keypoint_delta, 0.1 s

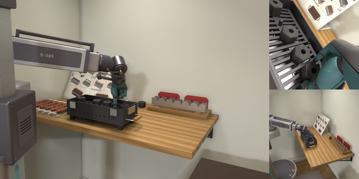R -85 326 1215, 0 100 -2, -2 2 100, 29, tips 15 14 122, 15 80 123, 6 36 86, -8 31 77, -18 33 68. Base. Camera 427, 1 20 98, 100 -3 0

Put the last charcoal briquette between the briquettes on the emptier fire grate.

R500484502501500495501500504t500498500i500503500m500500500r500500500l500500502 B500500500
